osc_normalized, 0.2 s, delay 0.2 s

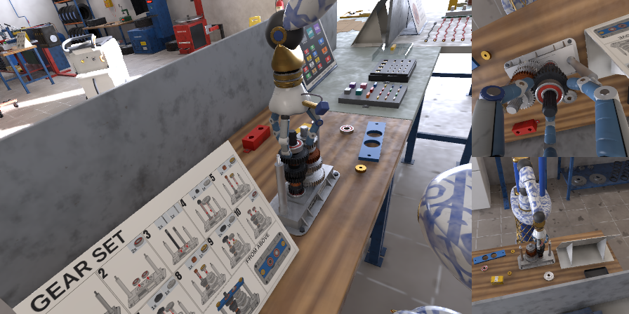R 504 17 195, 0 -1 -100, 76 64 0, 61, tips 0 -39 147, 33 19 146, -34 19 147. Base. Camera 231 540 555, 55 -63 -54, -81 -56 -17

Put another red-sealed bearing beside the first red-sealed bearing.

[0.000, 0.000, 0.000, 0.000, 0.000, 0.000, 0.32, 0.000, 0.016, 0.000, -0.009, -0.006, 0.000, 0.007, -0.011, 0.000, 0.000, 0.000, 0.000]
